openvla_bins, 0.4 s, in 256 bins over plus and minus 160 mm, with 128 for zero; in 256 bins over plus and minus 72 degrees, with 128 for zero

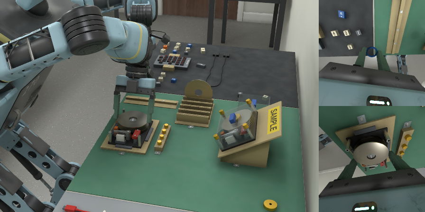R -81 33 1336, -9 99 11, 97 12 -20, 93. L -58 -121 1559, 1 86 51, -48 45 -75, 31. Base. Camera 765, 0 -86 -51

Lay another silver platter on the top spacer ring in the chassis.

128 134 131 128 128 128 192 128 128 128 128 128 128 50 128 128 128
